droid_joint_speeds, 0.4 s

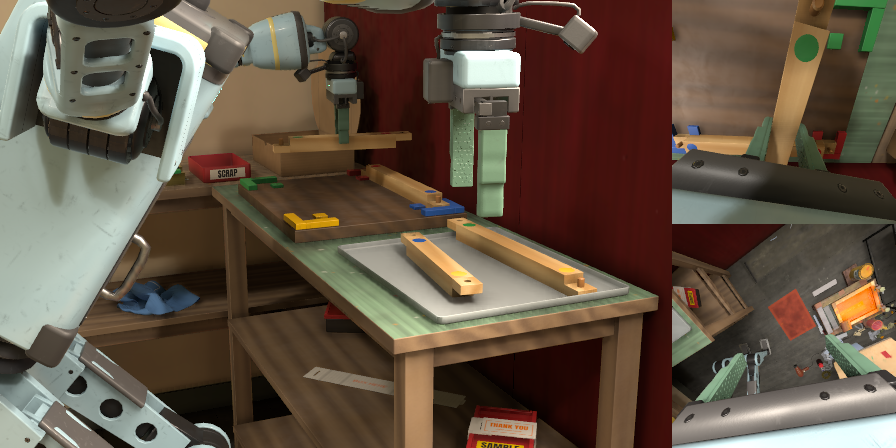R joints 16 117 26 109 117 -88 28, 436 -418 258, 0 0 -100, 0 -100 0, 110. L joints 138 95 -98 90 -91 96 0, 383 645 139, 1 0 -100, -10 100 0, 32. Torso joints 317. Base. Camera 271 -1186 428, 5 97 -25, 100 -6 -2

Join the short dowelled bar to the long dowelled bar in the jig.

[0.00, 0.00, 0.00, 0.00, 0.00, 0.00, 0.00, 0.00, 0.32, 0.14, -0.18, -0.31, -0.14, 0.09, -0.08, 0.82, 0.000, 0.000, 0.000, 0.000]
